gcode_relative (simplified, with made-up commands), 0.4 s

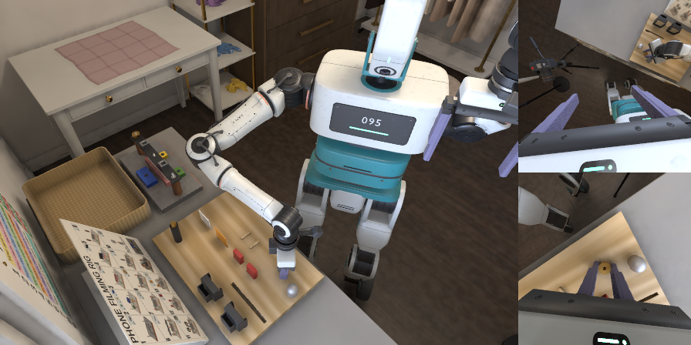R 407 -142 33, 0 0 -100, 95 32 0, 29. L 325 183 536, 0 0 -100, 0 -100 0, 128. Base. Camera 915 -40 1052, -63 -22 -75, -32 95 -1

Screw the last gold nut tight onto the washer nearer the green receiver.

T1 G91 G1 X-1.4 Y-3.8 Z22.1 A0.0 B0.1 C1.0 S19.0
